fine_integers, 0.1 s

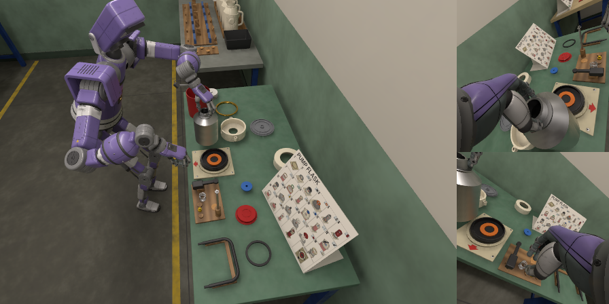R 450 -371 232, 1 0 -100, 98 17 1, 18, tips 15 31 124, 24 63 126, 6 63 125, -10 41 66. L 505 -46 268, 0 0 -100, -92 40 0, 46, tips 15 -17 124, 25 -77 126, 7 -77 125, -10 -42 56. Base. Camera 746 -1066 1122, -8 66 -75, 99 12 0
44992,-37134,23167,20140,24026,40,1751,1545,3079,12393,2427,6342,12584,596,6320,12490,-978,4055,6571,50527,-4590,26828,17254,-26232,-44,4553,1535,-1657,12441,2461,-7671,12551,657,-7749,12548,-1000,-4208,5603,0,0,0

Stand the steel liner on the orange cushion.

44934,-37116,23201,20137,24031,64,1747,1543,3084,12393,2426,6343,12582,595,6320,12487,-976,4055,6579,52786,-9493,27467,18081,-25722,84,3069,1715,-4261,11829,2298,-6339,12326,619,-6402,12206,-995,-4126,5649,5,6,0
